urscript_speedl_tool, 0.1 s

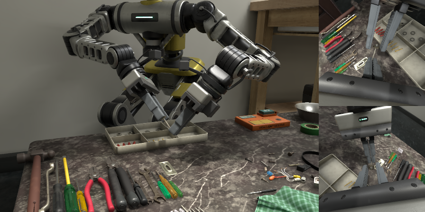R 6 217 679, 54 66 -52, -34 -40 -85, 23. L 40 244 653, -61 79 -2, 41 34 85, 2. Camera 739, 0 27 96, 100 0 0

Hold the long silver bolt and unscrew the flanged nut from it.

speedl(in_tool([0.000, 0.000, 0.000, 0.02, -0.02, 1.13]), a=5) # right
rq_move(201) # right
speedl(in_tool([0.000, 0.000, 0.000, 0.00, 0.00, 0.00]), a=5) # left
rq_move(255) # left
